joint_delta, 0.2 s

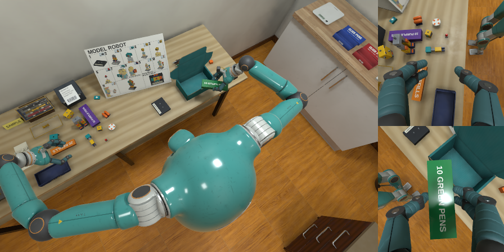R joints -1 74 13 123 88 -77 68, 360 -362 948, 31 33 -89, 77 -64 3, 45, tips 0 -31 145, 12 31 147, -12 31 146. L joints 45 80 -41 64 123 -82 -11, 460 477 922, 11 -55 -83, -99 -5 -10, 53, tips 0 36 146, 12 -34 147, -12 -34 147. Torso joints 486. Base. Camera -14 150 1877, 25 -25 -94, -56 -82 7

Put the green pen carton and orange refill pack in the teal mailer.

R501500500499501500499485t500510497i500491499m500492499 L500500500501500501501501t500500500i500500500m500500500 B509520484
